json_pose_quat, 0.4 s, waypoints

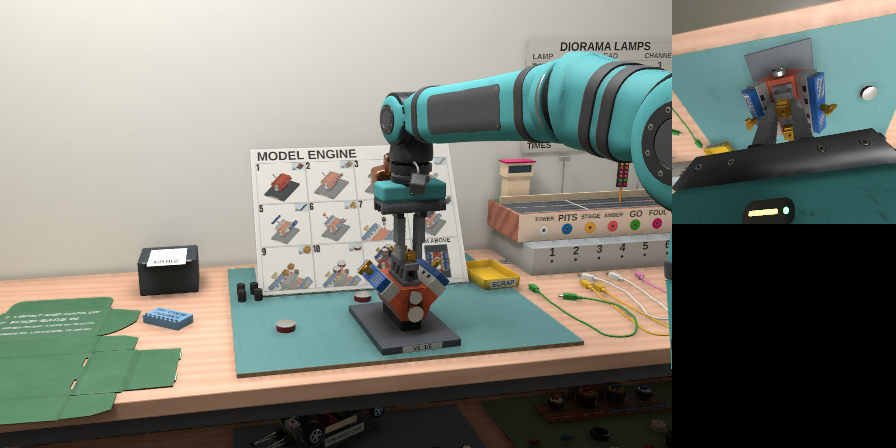R 618 330 158, 0 0 -100, -40 92 0, 19. Camera -433 289 473, 96 15 -24, 15 -99 -1
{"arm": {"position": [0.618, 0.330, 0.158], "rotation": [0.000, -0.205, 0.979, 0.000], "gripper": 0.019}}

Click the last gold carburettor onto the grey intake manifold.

{"arm": {"position": [0.618, 0.330, 0.160], "rotation": [0.000, -0.205, 0.979, -0.001], "gripper": 0.029}}
